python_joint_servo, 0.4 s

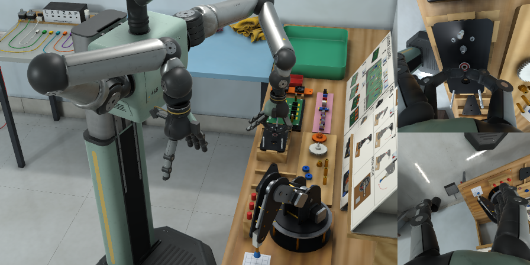R joints 158 51 -131 125 -84 40 61, 399 -295 396, 1 -1 -100, 0 100 -1, 126, tips 0 -75 145, 23 74 147, 0 74 147, -23 74 147. L joints 96 76 -122 124 -68 -10 -34, 352 375 53, -3 -2 -100, 98 19 -4, 3, tips 0 13 129, 23 -103 129, 0 -7 130, -23 -98 133. Torso joints 736. Camera 1134 -1301 1353, -46 68 -57, 84 54 -4
right.servo_j([2.766, 0.893, -2.286, 2.177, -1.464, 0.703, 1.060])
right.gripper.move(0.126)
right.move_thumb(0.000, -0.075, 0.145)
right.move_index(0.023, 0.074, 0.147)
right.move_middle(0.000, 0.074, 0.147)
right.move_ring(-0.023, 0.074, 0.147)
left.servo_j([1.683, 1.331, -2.127, 2.157, -1.185, -0.182, -0.602])
left.gripper.move(0.003)
left.move_thumb(0.000, 0.013, 0.129)
left.move_index(0.023, -0.103, 0.129)
left.move_middle(0.000, -0.007, 0.130)
left.move_ring(-0.023, -0.098, 0.133)
torso.move(0.736)

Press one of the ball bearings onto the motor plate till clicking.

left.servo_j([1.676, 1.328, -2.129, 2.152, -1.177, -0.186, -0.605])
left.gripper.move(0.000)
left.move_thumb(0.000, 0.006, 0.129)
left.move_index(0.023, -0.102, 0.129)
left.move_middle(0.000, -0.004, 0.130)
left.move_ring(-0.023, -0.103, 0.129)
